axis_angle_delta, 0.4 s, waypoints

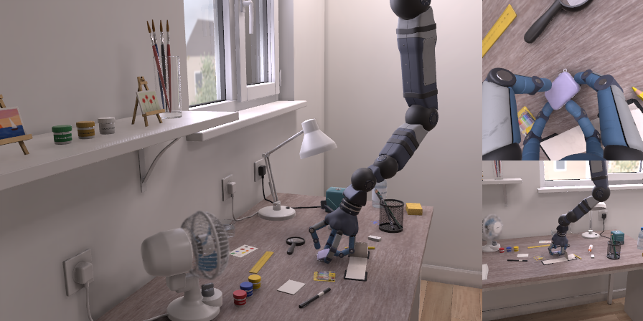R 149 177 18, 35 21 -91, -78 -48 -41, 34, tips 0 -33 134, 36 0 149, 1 17 128, -37 4 146. Base. Camera -613 1349 599, 67 -71 -20, -73 -68 -3

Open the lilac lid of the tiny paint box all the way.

position: 0.1 0.1 -0.1; rotation: 0.33 0.72 0.61 0.1; gripper: 3.0; index: 0.2 0.1 -0.4; middle: -0.1 -0.5 -0.2; ring: 0.6 -1.3 0.0
base: 0.0 0.0 0.0
